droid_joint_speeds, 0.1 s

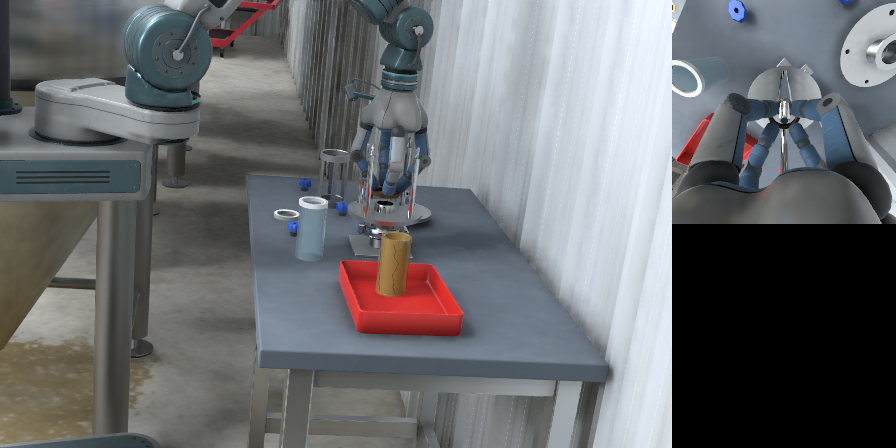R joints 51 -54 29 104 0 48 18, 555 -109 121, 0 0 -100, 97 -26 0, 27, tips 0 -23 157, 23 0 157, 0 23 157, -23 0 158. Torso joints 586. Camera -151 -1603 577, 36 88 -31, 93 -35 10

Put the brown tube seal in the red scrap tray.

[-0.03, 0.04, -0.23, -0.07, 0.00, 0.30, 0.00, 0.92, 0.000, 0.000, 0.000, 0.000, 0.000, 0.000, 0.000, 0.000, 0.000, 0.000, 0.000, 0.000, 0.000]
